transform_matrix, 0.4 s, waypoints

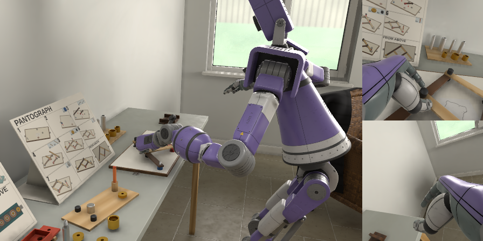R 395 -483 1001, 79 21 -58, 25 -97 0, 19, tips 15 23 124, 15 71 126, 7 44 74, -10 40 66. L 527 193 871, 27 -65 -71, -92 -38 0, 18, tips 15 -23 124, 15 -69 125, 7 -44 68, -10 -41 60. Base. Camera -103 1367 1422, 36 -88 -30, -92 -39 4
right matrix: 0.559 0.250 0.791 0.395 0.141 -0.968 0.206 -0.483 0.817 -0.004 -0.577 1.001; gripper: 0.019; thumb: 0.015 0.023 0.124; index: 0.015 0.071 0.126; middle: 0.007 0.044 0.074; ring: -0.010 0.040 0.066
left matrix: 0.271 -0.925 0.268 0.527 -0.655 -0.381 -0.653 0.193 0.706 0.002 -0.709 0.871; gripper: 0.018; thumb: 0.015 -0.023 0.124; index: 0.015 -0.069 0.125; middle: 0.007 -0.044 0.068; ring: -0.010 -0.041 0.060
base: 0.000 0.000 0.000

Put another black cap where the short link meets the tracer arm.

right gripper: 0.018; index: 0.015 0.071 0.125; middle: 0.007 0.043 0.073
left matrix: 0.311 -0.903 0.295 0.520 -0.651 -0.429 -0.626 0.231 0.692 0.003 -0.722 0.911; gripper: 0.017; thumb: 0.015 -0.024 0.124; middle: 0.006 -0.043 0.074; ring: -0.010 -0.040 0.066
